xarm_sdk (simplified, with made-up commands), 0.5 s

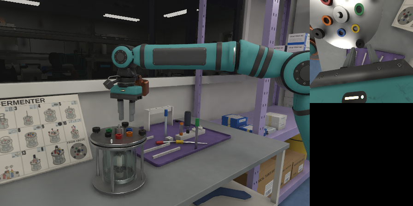R 688 443 1008, 0 0 -100, 89 46 0, 34. Base. Camera 18 842 1212, 77 -61 -19, -62 -78 2
arm.set_servo_cartesian([688.4, 443.0, 1007.6, 179.9, 0.3, 117.4])
arm.set_gripper_position(261)
base.move(0.0, 0.0, 0.0)

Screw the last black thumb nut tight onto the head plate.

arm.set_servo_cartesian([761.6, 312.7, 1014.9, 179.9, 0.1, 107.2])
base.move(0.0, -0.1, 0.0)
